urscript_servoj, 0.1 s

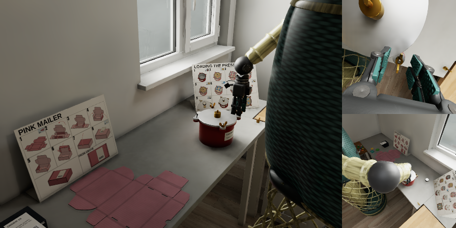R joints 113 45 33 116 -92 -47 41, 628 -276 166, 1 0 -100, 39 -92 0, 46. Torso joints 837. Base. Camera -343 757 810, 76 -49 -44, -54 -84 0
servoj([1.9708, 0.7771, 0.5756, 2.0178, -1.6102, -0.8157, 0.7138])
rq_move(150)
set_torso([0.837])
set_base([0.000, 0.000, 0.0000])

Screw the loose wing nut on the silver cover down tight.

servoj([1.9852, 0.8153, 0.5660, 2.0777, -1.6613, -0.8295, 0.7197])
set_torso([0.839])
set_base([0.000, 0.000, 0.0001])
